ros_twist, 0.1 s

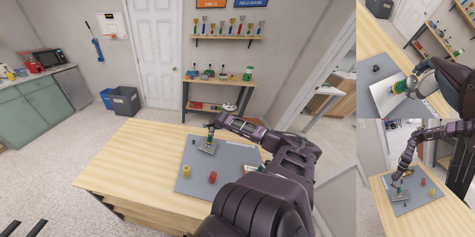R 371 -567 147, -2 -2 -100, 71 -70 0, 43, tips 12 12 104, 20 67 105, 5 67 105, -8 34 53, -18 33 49. Base. Head -42 38. Camera 114 -62 672, 58 -52 -62, -67 -74 0

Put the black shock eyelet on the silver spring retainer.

twist: {linear: {x: 0.003, y: -0.003, z: 0.118}, angular: {x: 0.00, y: 0.00, z: 0.00}}
gripper: {position: 0.043}
thumb: {thumb_x: 0.000, thumb_y: 0.000, thumb_z: 0.000}
index: {index_x: 0.000, index_y: 0.000, index_z: 0.000}
middle: {middle_x: 0.000, middle_y: 0.000, middle_z: 0.000}
ring: {ring_x: 0.000, ring_y: 0.000, ring_z: 0.000}
little: {little_x: 0.009, little_y: -0.006, little_z: 0.015}
cmd_vel: {linear: {x: 0.000, y: 0.000}, angular: {z: 0.00}}
head: {pan: 0.00, tilt: 0.00}
